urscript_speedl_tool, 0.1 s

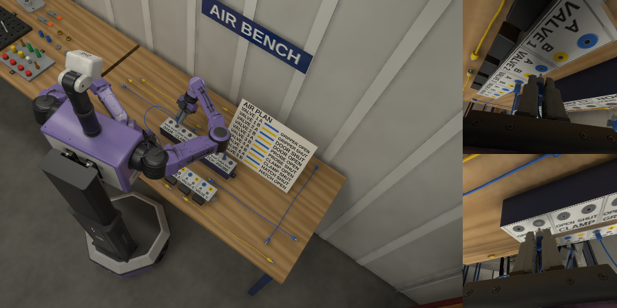R -94 1543 1020, -40 83 -39, 70 0 -71, 13. L -179 1573 853, 58 81 -6, 10 0 100, 13. Base. Camera 1657, 9 87 48, 99 -11 0

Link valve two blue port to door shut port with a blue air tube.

speedl(in_tool([0.000, 0.000, 0.000, 0.00, 0.00, 0.00]), a=5) # right
rq_move(255) # right
speedl(in_tool([0.000, 0.000, 0.000, 0.00, 0.00, 0.00]), a=5) # left
rq_move(255) # left
set_base([0.000, 0.000, 0.00])
